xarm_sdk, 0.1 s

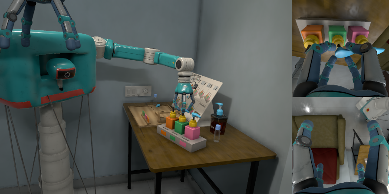R 513 -319 1215, 0 0 -100, 0 100 0, 126, tips 0 -73 123, 72 0 123, 0 72 123, -72 0 123. L 545 353 915, 10 -10 -99, 90 43 4, 31, tips 0 24 124, 20 0 123, 0 -21 123, -24 0 124. Base. Camera 895 -562 1222, -51 82 -26, 84 53 3
right.set_servo_cartesian([513.1, -319.2, 1215.4, 180.0, 0.0, 180.0])
right.set_gripper_position(850)
right.move_thumb(0.0, -72.6, 123.2)
right.move_index(72.4, 0.0, 123.3)
right.move_middle(0.0, 72.4, 123.3)
right.move_ring(-72.4, 0.0, 123.3)
left.set_servo_cartesian([545.3, 353.2, 915.0, 177.5, 7.8, 114.9])
left.set_gripper_position(208)
left.move_thumb(0.0, 23.5, 123.7)
left.move_index(20.3, 0.0, 122.5)
left.move_middle(0.0, -20.8, 123.2)
left.move_ring(-23.7, 0.0, 123.9)
base.move(0.0, 0.0, 0.0)

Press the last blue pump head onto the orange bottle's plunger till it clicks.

right.set_servo_cartesian([513.0, -319.2, 1215.5, 180.0, 0.0, 180.0])
left.set_servo_cartesian([545.1, 353.0, 922.3, 177.6, 7.4, 114.9])
left.set_gripper_position(260)
left.move_thumb(0.0, 26.5, 122.7)
left.move_index(25.0, 0.0, 123.0)
left.move_middle(0.0, -26.0, 122.8)
left.move_ring(-26.2, 0.0, 123.4)
base.move(-0.2, 0.1, 0.0)
